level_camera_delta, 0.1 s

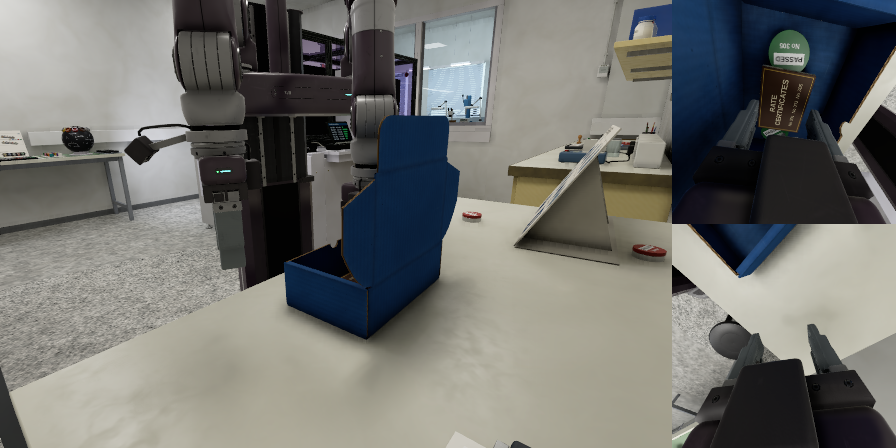R -142 157 428, 0 100 0, 37 0 -93, 64. L 57 217 546, 0 100 0, -77 0 64, 69. Base. Camera 283, 0 28 96, 100 2 0

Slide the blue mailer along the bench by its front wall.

R500500500 L496463509501500499485 B500500500
